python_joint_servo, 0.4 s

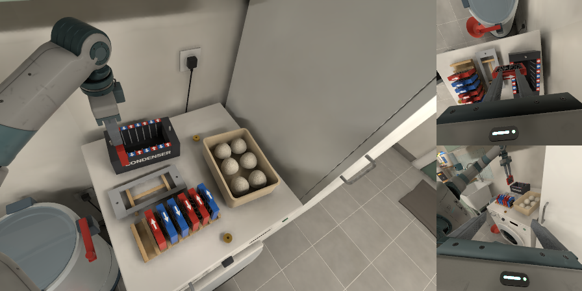R joints 15 65 36 129 -46 86 4, 363 -313 341, 23 87 -44, 85 -40 -34, 128. L joints 97 58 -77 87 91 -107 -35, 626 457 211, 3 2 -100, 90 42 4, 35. Torso joints 661. Base. Camera 241 261 701, 59 -14 -79, -4 -99 14
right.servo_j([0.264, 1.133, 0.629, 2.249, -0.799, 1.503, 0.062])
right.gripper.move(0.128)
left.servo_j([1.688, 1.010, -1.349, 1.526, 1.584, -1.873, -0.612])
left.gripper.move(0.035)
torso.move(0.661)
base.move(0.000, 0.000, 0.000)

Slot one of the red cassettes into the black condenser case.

right.servo_j([0.266, 1.135, 0.630, 2.249, -0.796, 1.502, 0.063])
left.servo_j([1.695, 0.895, -1.384, 1.232, 1.495, -1.821, -0.832])
left.gripper.move(0.024)
torso.move(0.660)
base.move(0.000, 0.000, -0.001)
